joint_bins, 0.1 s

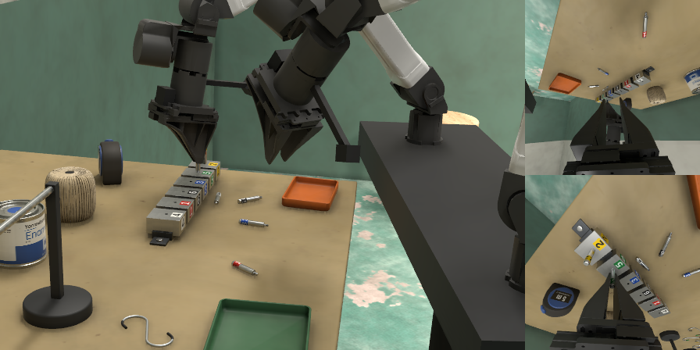R joints 20 42 72 56 88 -13, 480 -150 60, 15 9 -98, -55 83 0, 7. L joints 29 -3 121 26 74 -21, 358 97 143, 36 -52 -78, 82 57 0, 24. Camera 419 1121 461, -4 -95 -32, -100 2 4

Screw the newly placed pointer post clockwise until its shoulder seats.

127 128 128 129 136 172 0 128 128 128 128 128 128 80
